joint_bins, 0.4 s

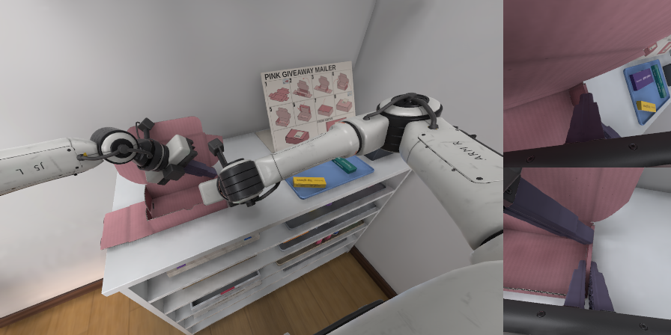R joints 88 32 -103 119 -140 78 -86, 520 -86 33, 66 4 -75, 5 -100 -1, 6. L joints 94 22 -105 84 -73 34 -129, 565 -71 67, 24 -65 -72, -13 -75 64, 0. Torso joints 275. Base. Head -22 42. Camera 142 -30 451, 69 -28 -67, -37 -93 0

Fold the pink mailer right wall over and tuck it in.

128 128 128 128 128 128 128 5 128 128 128 128 128 128 128 1 128 128 128 128 128 128
